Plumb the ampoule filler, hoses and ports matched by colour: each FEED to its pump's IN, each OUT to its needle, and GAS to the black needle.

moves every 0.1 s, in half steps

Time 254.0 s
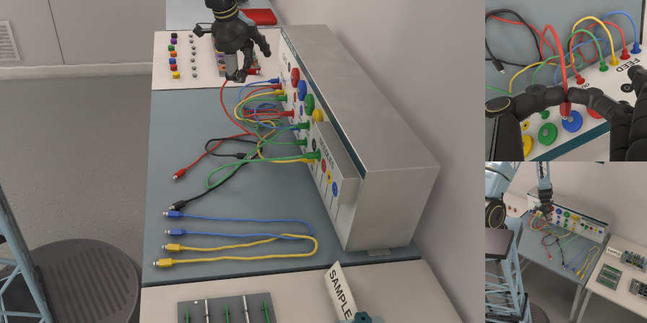C538 R505629510529594520526472592000t500487657i530595677m500510660r470594677e466449496

R533516522478440472500e491532593
R535524526478442472500e490544608
R545546532479450475500e498568610
R549568534482460481500e506590599
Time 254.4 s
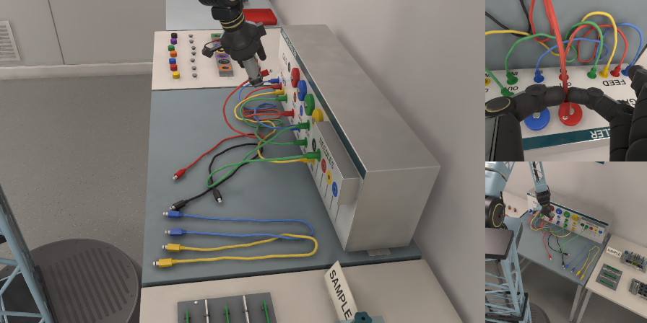C538 R514637517537590520481486597000t500487657i530595677m500510660r470594677e465459516

R546584528490478490500e517596568
R537586522497494494500e523592538
R527570513
R516548507
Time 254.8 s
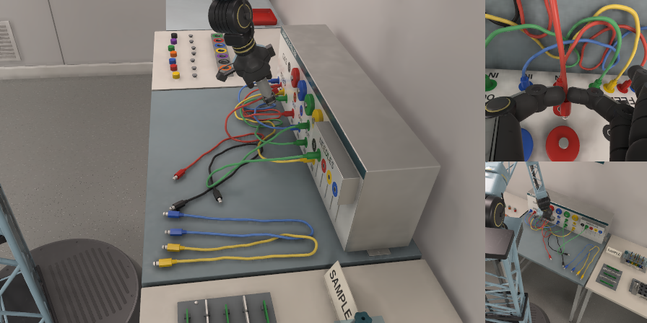C538 R521653521539590520475489596000t500487657i530595677m500510660r470594677e470478525

R507522503
Rt500521486i500499500m500466473
Rt500518489i500496502m500470478r500496501
R500500500t500515491i500493503m500474482r500494502
